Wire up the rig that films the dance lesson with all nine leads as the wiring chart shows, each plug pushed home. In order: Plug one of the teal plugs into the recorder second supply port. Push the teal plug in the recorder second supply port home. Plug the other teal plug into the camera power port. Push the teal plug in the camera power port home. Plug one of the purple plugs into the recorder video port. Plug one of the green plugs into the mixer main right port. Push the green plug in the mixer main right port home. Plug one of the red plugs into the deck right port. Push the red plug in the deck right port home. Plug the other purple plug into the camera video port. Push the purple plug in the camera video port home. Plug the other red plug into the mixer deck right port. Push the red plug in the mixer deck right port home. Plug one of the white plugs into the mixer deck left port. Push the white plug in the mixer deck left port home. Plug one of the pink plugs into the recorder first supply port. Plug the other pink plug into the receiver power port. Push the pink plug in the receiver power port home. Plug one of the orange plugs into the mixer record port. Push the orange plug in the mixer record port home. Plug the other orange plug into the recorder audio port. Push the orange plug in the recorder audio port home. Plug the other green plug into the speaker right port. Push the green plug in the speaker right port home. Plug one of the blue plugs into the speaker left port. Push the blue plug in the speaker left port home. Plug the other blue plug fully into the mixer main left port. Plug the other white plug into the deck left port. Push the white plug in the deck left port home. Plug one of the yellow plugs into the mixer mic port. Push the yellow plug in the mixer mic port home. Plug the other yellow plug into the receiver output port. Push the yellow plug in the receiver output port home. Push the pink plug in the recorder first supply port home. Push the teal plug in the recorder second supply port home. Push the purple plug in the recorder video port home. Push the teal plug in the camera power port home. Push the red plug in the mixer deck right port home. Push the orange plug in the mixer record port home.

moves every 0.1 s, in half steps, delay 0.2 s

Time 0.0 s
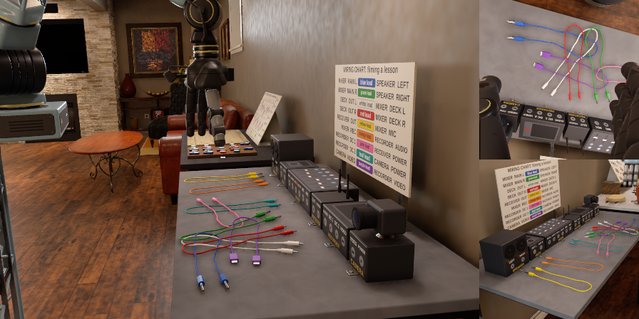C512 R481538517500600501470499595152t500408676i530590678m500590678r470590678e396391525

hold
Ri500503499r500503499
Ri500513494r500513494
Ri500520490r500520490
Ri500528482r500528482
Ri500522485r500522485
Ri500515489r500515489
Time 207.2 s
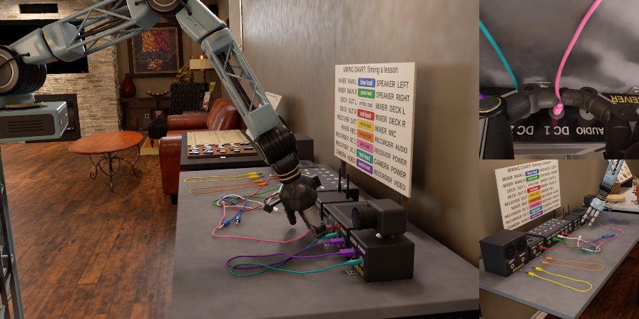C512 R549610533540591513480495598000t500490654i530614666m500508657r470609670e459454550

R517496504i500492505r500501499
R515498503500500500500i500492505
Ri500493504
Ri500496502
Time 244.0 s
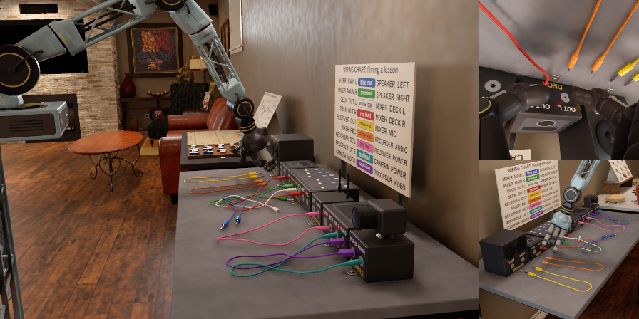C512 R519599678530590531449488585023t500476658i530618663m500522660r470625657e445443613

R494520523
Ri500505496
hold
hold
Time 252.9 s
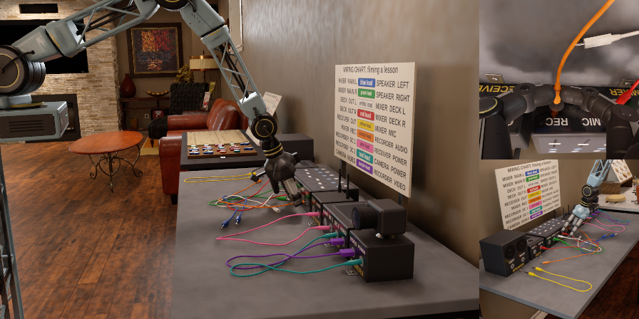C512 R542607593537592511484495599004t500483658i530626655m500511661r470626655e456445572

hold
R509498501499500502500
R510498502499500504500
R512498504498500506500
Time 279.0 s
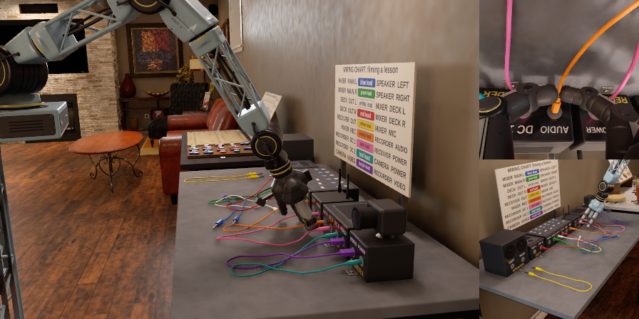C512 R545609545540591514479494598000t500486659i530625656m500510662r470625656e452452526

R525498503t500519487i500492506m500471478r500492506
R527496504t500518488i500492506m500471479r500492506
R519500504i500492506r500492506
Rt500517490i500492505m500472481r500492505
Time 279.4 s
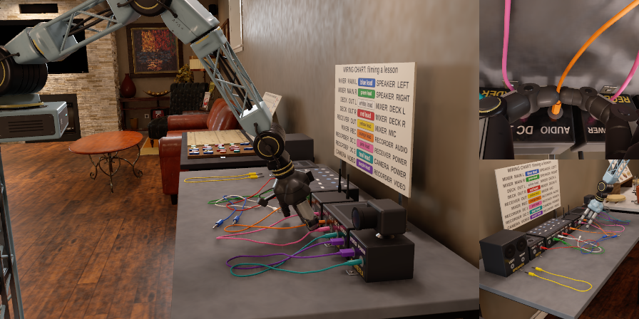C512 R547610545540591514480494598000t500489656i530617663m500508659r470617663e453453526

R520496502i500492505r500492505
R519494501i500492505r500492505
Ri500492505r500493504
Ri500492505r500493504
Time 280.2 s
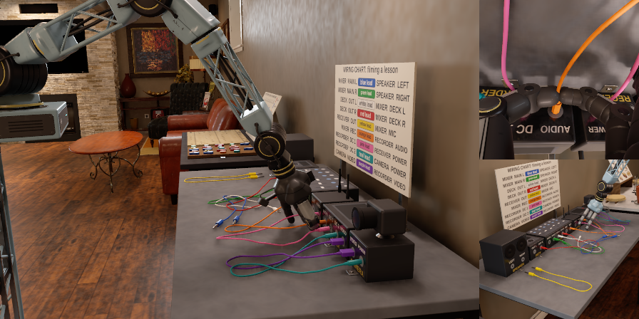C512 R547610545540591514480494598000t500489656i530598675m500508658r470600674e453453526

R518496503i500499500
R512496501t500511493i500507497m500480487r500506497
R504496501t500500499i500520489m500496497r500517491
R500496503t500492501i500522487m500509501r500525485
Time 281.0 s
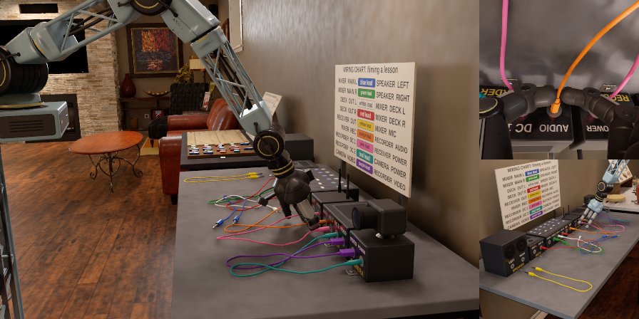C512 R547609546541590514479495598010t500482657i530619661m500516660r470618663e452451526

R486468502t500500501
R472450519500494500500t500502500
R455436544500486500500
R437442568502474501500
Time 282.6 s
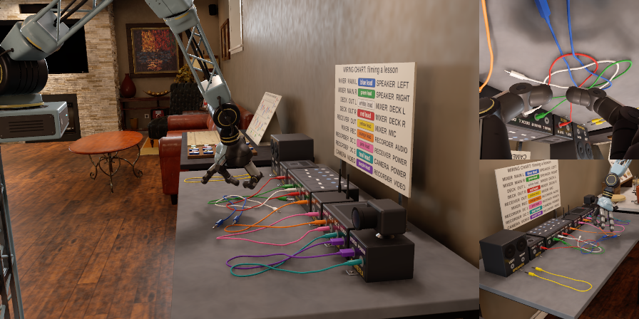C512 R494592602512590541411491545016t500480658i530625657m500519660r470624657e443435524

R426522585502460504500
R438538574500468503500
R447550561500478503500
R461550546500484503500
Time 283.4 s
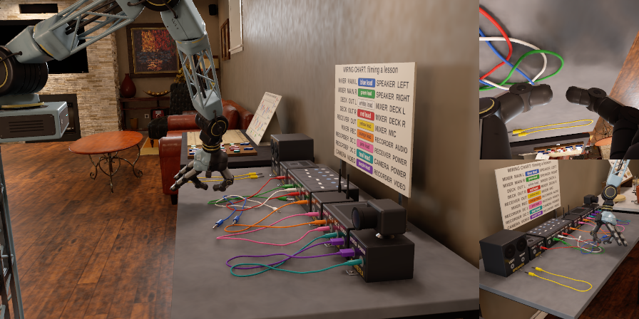C512 R470605630491590543401488505016t500480658i530625657m500519660r470624657e454447538

hold
R491520499
R484538499
R484544499
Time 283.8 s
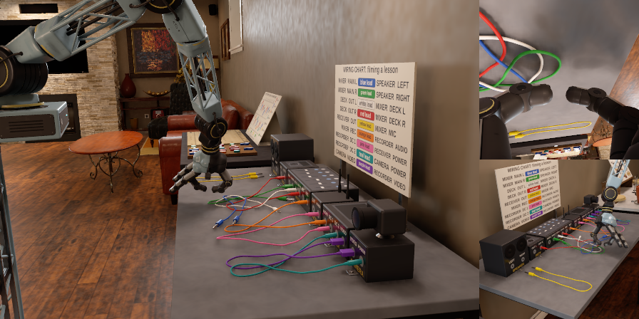C512 R469605630491590543401488504016t500480658i530625657m500519660r470624657e455448539

R490536498
R492528497
R497522498
R500512500
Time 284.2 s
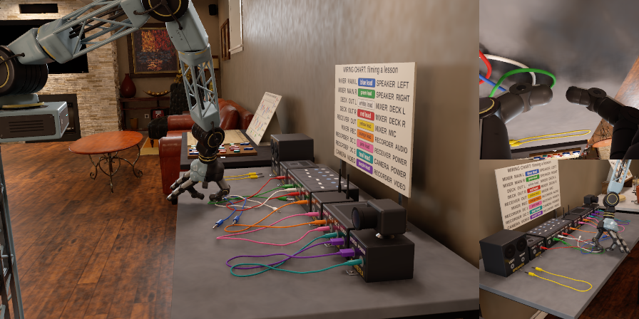C512 R466614630491590543401488504016t500480658i530625657m500519660r470624657e457454541

hold
hold
Rt500501501m500496500
Rt500503501m500495500
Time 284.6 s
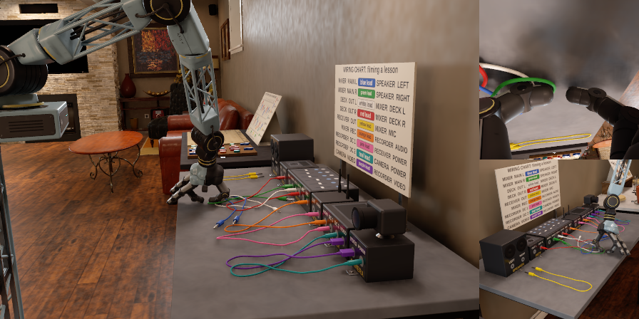C512 R467615630491590543401488504014t500481657i530625657m500519660r470624657e458454542

Rm500495500
Rt500503501m500495500
R496504499t500503501m500495500
Rt500503501m500495500
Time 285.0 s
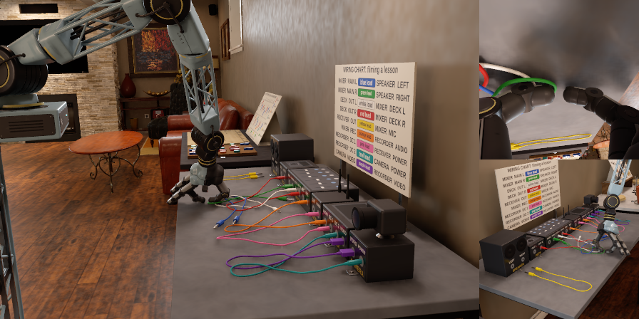C512 R467615629491590543401489504008t500483657i530625657m500514660r470624657e458454542

Rt500503501m500495500
Rt500503501m500495500
Rt500504501m500495500
Rm500495500
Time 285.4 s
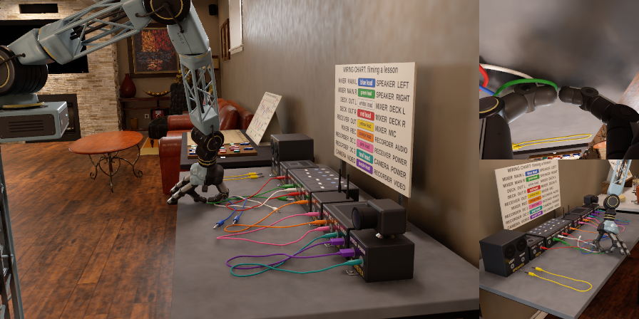C512 R467615629491590543401489504000t500486657i530625657m500508660r470624657e458454542

Rt500504500
Rt500503499i500499501m500493496
Rt500510493i500495505m500482487r500494505
Rt500517488i500493506m500472478r500493506
Rt500519487i500493506m500470475r500492506
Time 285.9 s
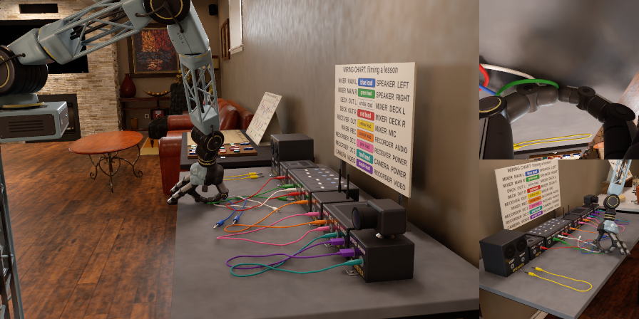C512 R467615629491590543401489504000t500488658i530624658m500506661r470623658e458454542

Ri500492506m500470476r500492506
R497502500i500492506r500492506
R497496500i500492506r500492505
R497490500i500492505r500492505
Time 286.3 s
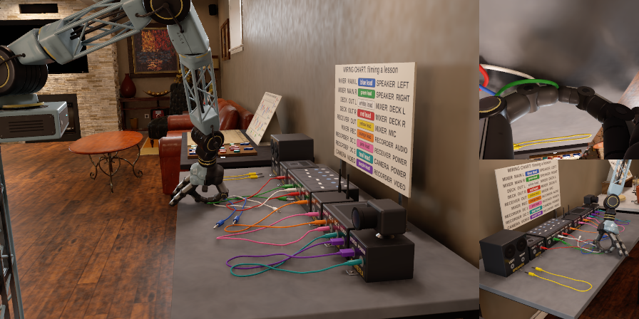C512 R467615629491590542401488504000t500488658i530614665m500506661r470613666e458454542

R497484500t500518488i500492505m500472478r500492505
R498480499t500515490i500492505m500476482r500492505
R500478500t500511493i500492505m500480487r500492505
R502480501t500509494i500492504m500484489r500491504e493482500
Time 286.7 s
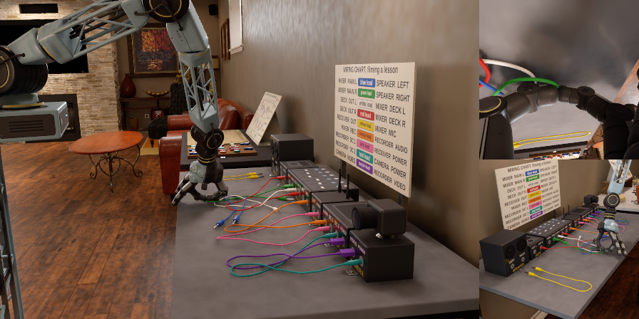C512 R466612629491590542401488504000t500488658i530605672m500506661r470604672e457452541

Ri500496502
Rt500510494r500496502
Ri500499500r500498501
hold
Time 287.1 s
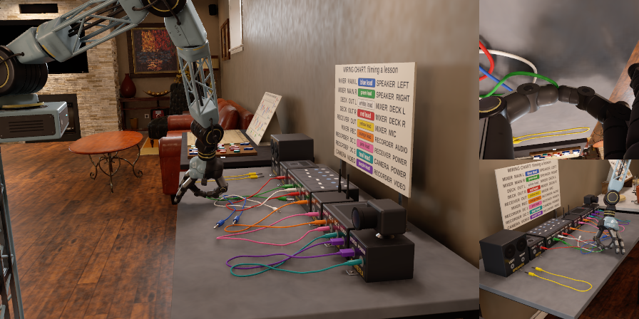C512 R466610630491590542401488504000t500488658i530598675m500506662r470595676e456449541

R499500504500502500500
R499498522500512500500i500498501
R501498544500522500500i500498501
R498498565500530500500t500511493m500481487
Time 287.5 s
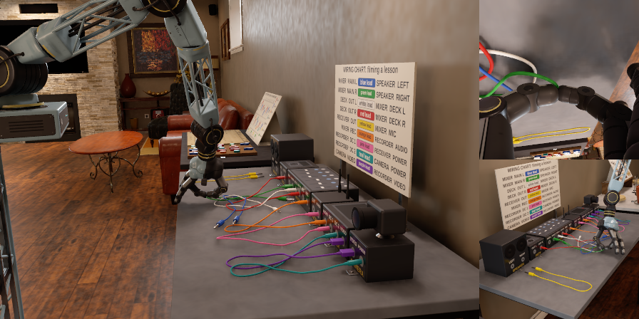C512 R466610631492590543401488508000t500488658i530597676m500506662r470594677e456449543

R499498575500534500500t500513492m500479485r500501500
R499496578500536500500t500515490m500476482
R501496579500538497500t500517489m500473479
R504496578500538497500t500518487m500471476
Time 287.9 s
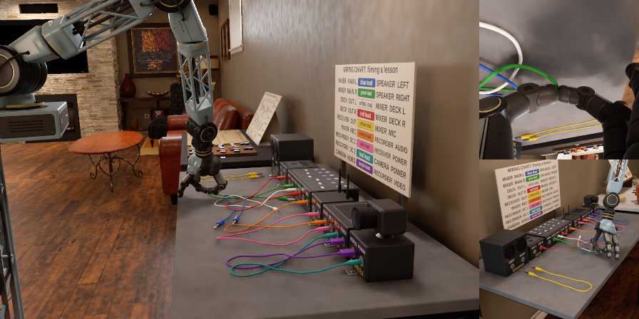C512 R466609646502590544406487531000t500488658i530595676m500506662r470595676e456444565

R505498577498536499500t500519487m500469475
R515498569498532499500t500519486
R520500563500530497500e477492589
R526500557501528498500e478498580
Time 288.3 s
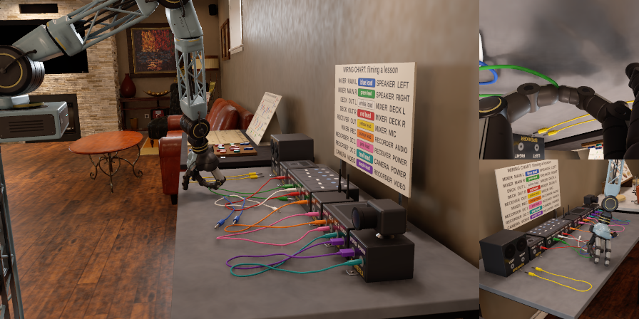C512 R468609662513590541417487554000t500488658i530595676m500506662r470595677e451439590

R529502552500526500500e475500578
R529500552498526499500e472500578
R529502552498526499500e468502580
R529500552500526500500
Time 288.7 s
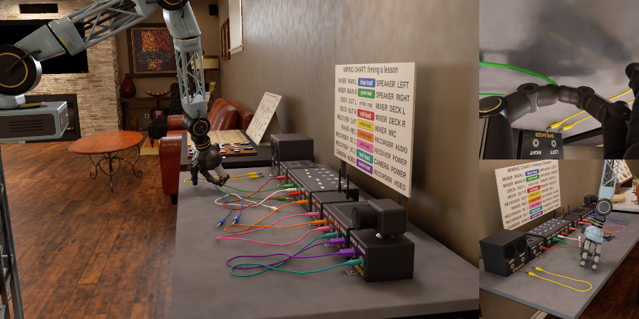C512 R474609673522590538430487570000t500488658i530595676m500505661r470595677e446440606

R529502552500526500500
R529500552498526499500
R528500551500524497500
R523500543500520497500
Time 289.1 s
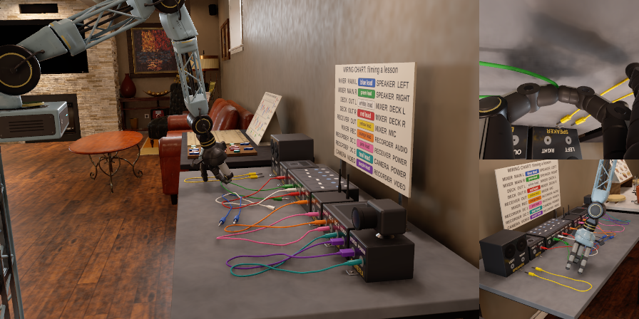C512 R481610684528590533444487582000t500488658i530595676m500505661r470595677e439441622

R518500530498516499500
R511500515
hold
R501500498t500518488i500498500m500472478r500499500
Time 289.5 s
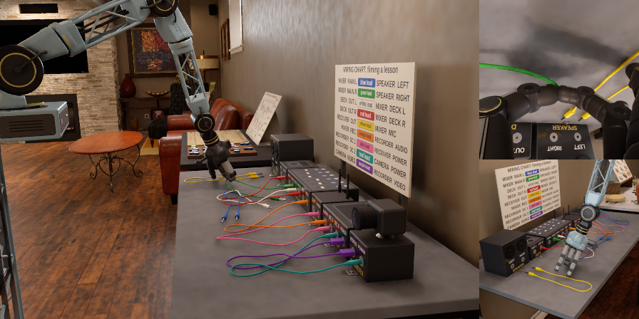C512 R485610691532590529454488588000t500488658i530595676m500505661r470595677e432442634

Rt500515491i500496501m500476483r500497501
Rt500511493i500495502m500481487r500496501
Rt500510494i500498501m500483489
R501496498i500501500r500499500
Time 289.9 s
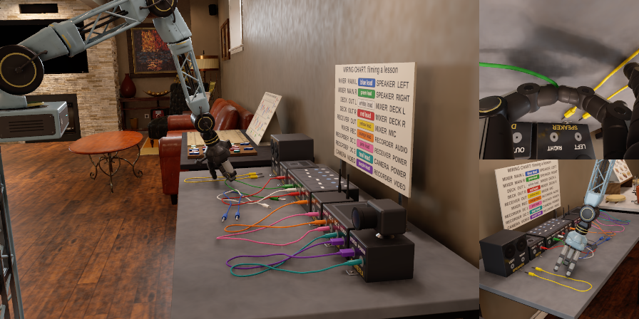C512 R485610691532590529454488588000t500488659i530592677m500505662r470593677e432442634

R504482498r500502499
R507464497i500503499r500503499
R511448495
R513438495
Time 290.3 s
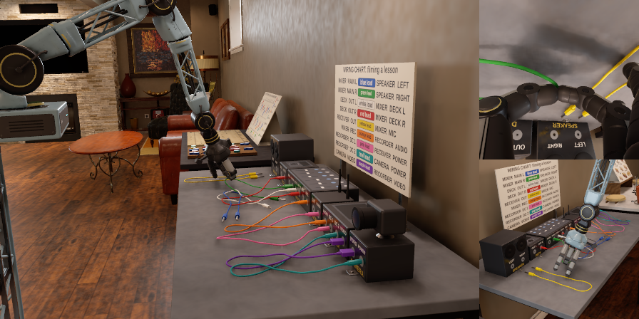C512 R486606691532590529454488588000t500488659i530592677m500505662r470592677e431439633

R516436494i500501499
R515436493
R516438492
R517438490t500511493m500482487
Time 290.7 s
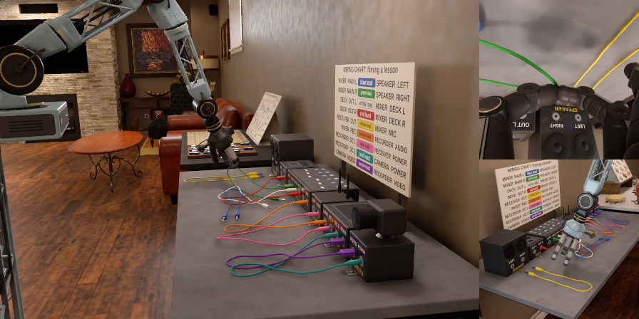C512 R489593689532590529454488588000t500488659i530594677m500505662r470594677e426430630

R517440490m500483489
R517442490
R515450493
R512462494
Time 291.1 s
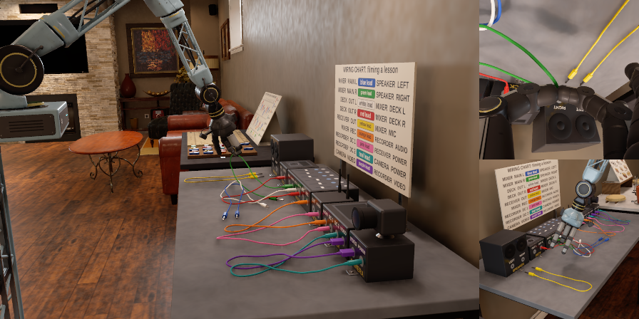C512 R492581687532590529454488588000t500488659i530594676m500506662r470594677e422421626

R507480497
hold
hold
R500502503
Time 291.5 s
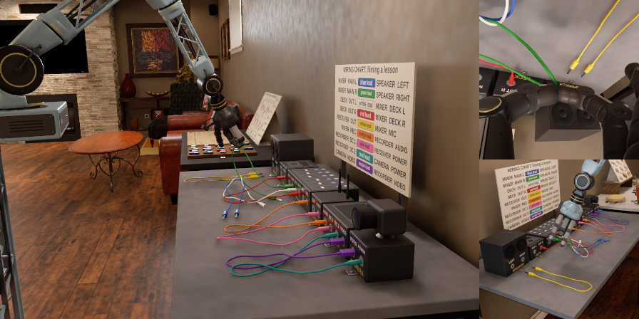C512 R494575687532590529454488588000t500488659i530594676m500506662r470594677e420418625

R506504509
R512510521
R520516534
R524520539
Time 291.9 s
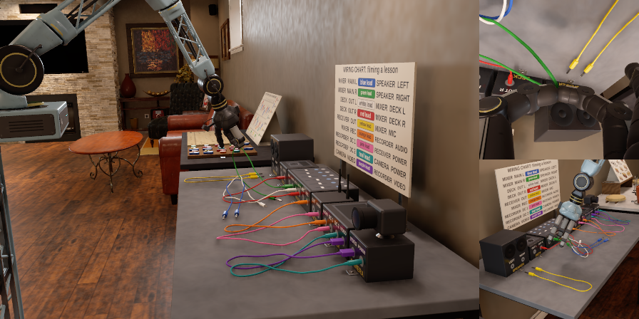C512 R495576689532590529454488588000t500488659i530594676m500506662r470594677e420420627

R523528541
R521538539
R517552531m500482487r500501500
R512560525m500482488r500500499
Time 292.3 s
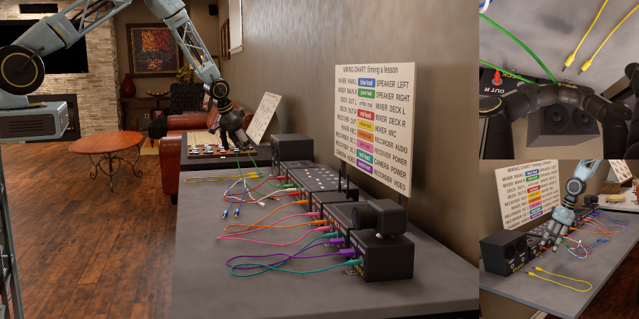C512 R500582697532590529454488588000t500488659i530594676m500506662r470594677e422429634

R508562520t500512492m500480486
R506562519t500514491m500478484
R504562515t500516489m500475481r500501500
R504558512t500513491i500498501m500479485r500498501
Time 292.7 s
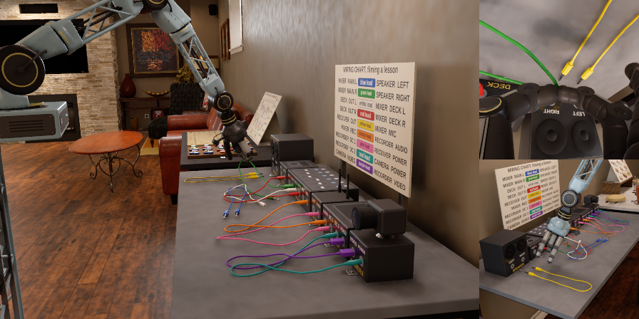C512 R502596702532590529454488588000t500488659i530594676m500505662r470594676e426440639

R504550508t500512492m500480486r500499501
R502544504t500510494i500499501m500483489
R500540503
R499536502i500501500r500501500
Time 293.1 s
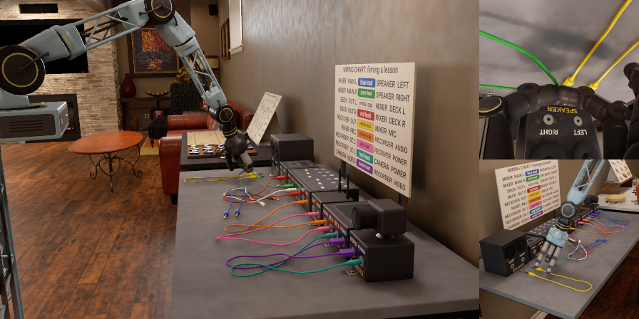C512 R503607704532590529454488588000t500488659i530593677m500505662r470593677e430450642

R499530502
R499522502i500501499
R498512499t500511493m500482487
R498510499t500513492m500479485
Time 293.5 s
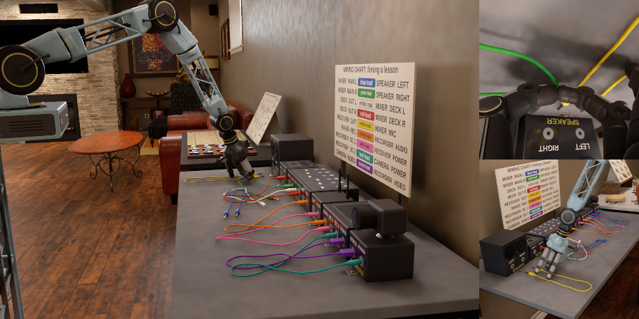C512 R503613704532590530454487588000t500488659i530595676m500505662r470594677e432454642

Rt500515490m500476482
Rt500517489m500474480
R497506500497500498500t500518487m500471477
Rt500516488i500501500m500474479r500503499
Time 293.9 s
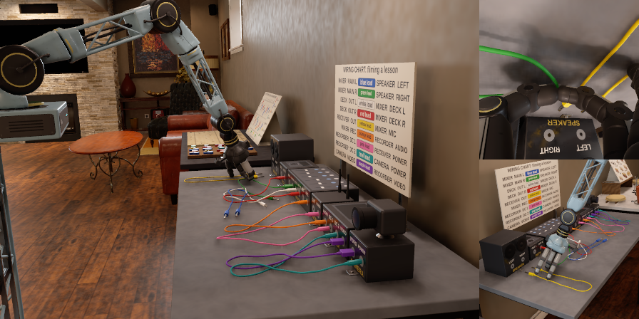C512 R503613704531590531454486588000t500488659i530596675m500505662r470594677e434455640

Rt500507493i500510495m500488488r500513493
Rt500495498i500521487m500507496r500521487
R499504502t500489500i500524484m500515499r500522486
Rt500488501i500519486m500516500r500516489
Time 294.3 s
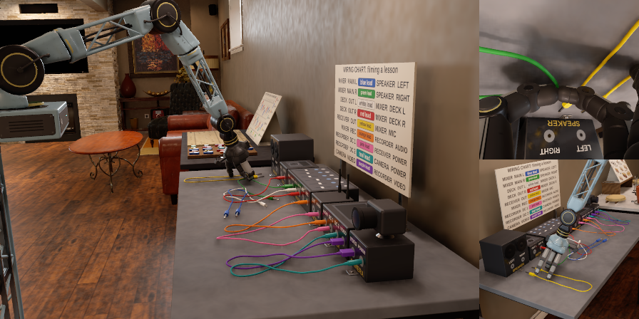C512 R503614704532590530454487588000t500487657i530605671m500507660r470605671e433455641

Rt500489501i500511492m500512502r500510492
Rt500496500m500504500r500507494
hold
Rt500501500
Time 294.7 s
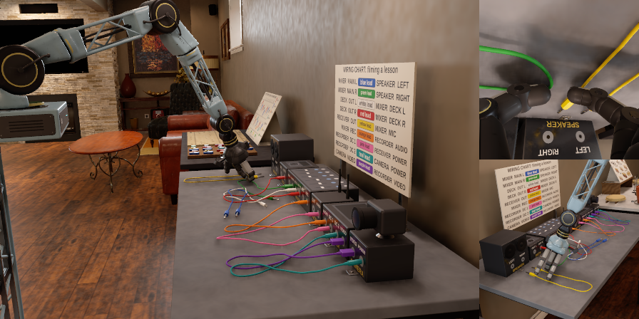C512 R503614705532590529454488588022t500476658i530625657m500521660r470622659e432455642

hold
Rt500501500
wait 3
R500496500
R500488500
R500474500
R498462499
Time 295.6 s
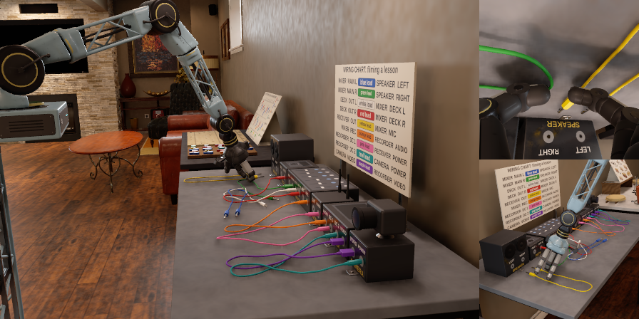C512 R503613705532590529454488588021t500477658i530625657m500521660r470624657e432455642

R498454499
R500452500
R502460501e482470502
R500480500
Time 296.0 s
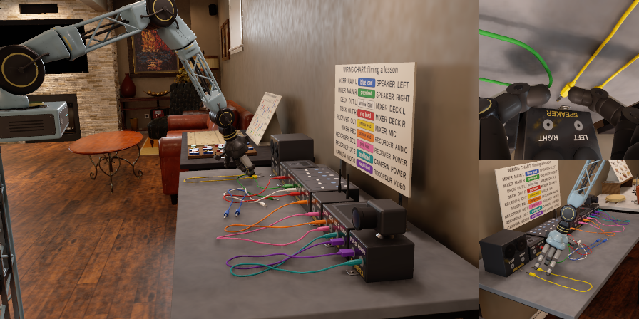C512 R503605704532590529454488588021t500477658i530625657m500521660r470624657e429448641

hold
R501500498
hold
hold
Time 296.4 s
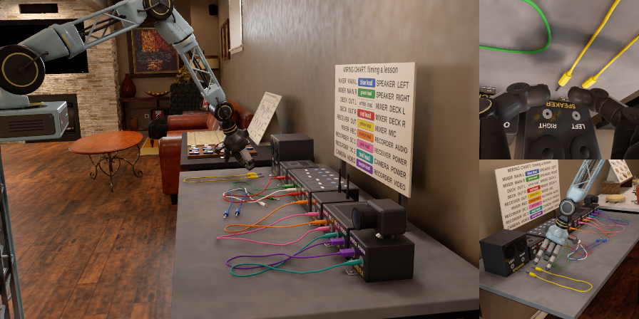C512 R503602705532590529454488588021t500477658i530625657m500521660r470624657e428446642

R508484474500508500500t500501500m500499500
R516470445500516500500t500501500
R524462414500524500500t500504498i500498501m500494497r500498502
R530470394500532500500t500501500i500499500m500499500r500501500
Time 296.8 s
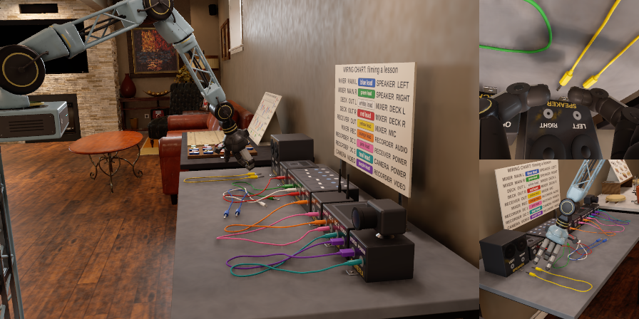C512 R504599701534590528457488590020t500477658i530625657m500521660r470625657e427442640

R536482386500536500500t500501500m500498500r500500501
R536492383500536500500t500505498i500497503m500492497r500495504
R535500380500536500500t500500501i500501499m500500501r500499500
R535502380497536500500t500501500i500501500m500498500r500501499
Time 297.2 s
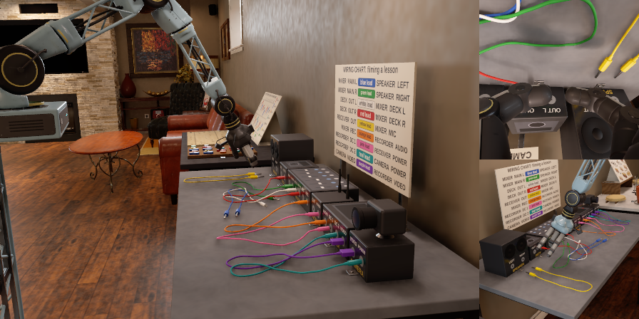C512 R511594679539590520479487597016t500479657i530623657m500518659r470624657e427435634

R534506385497534500500t500499501i500502498m500504502r500504497
R531512393498532499500m500502501
R529528403500528500500
R524540421500524500500i500504496
